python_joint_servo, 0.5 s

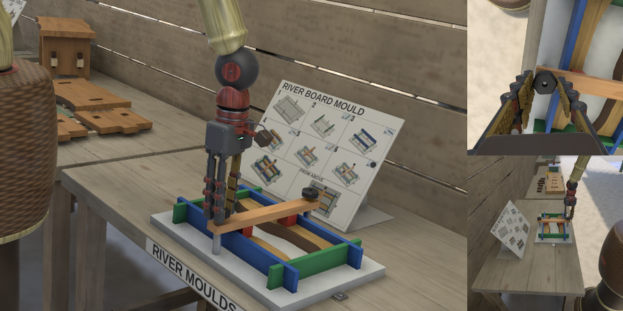R joints 58 42 15 100 0 23 -159, 329 -484 963, 0 0 -100, 98 18 0, 37. Torso joints 419. Base. Camera -473 -1311 1464, 67 67 -32, 73 -67 10
arm.servo_j([1.019, 0.730, 0.256, 1.743, -0.004, 0.406, -2.768])
arm.gripper.move(0.037)
torso.move(0.419)
base.move(0.000, 0.000, 0.000)

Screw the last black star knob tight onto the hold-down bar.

arm.servo_j([1.019, 0.718, 0.279, 1.729, -0.012, 0.412, -1.639])
arm.gripper.move(0.033)
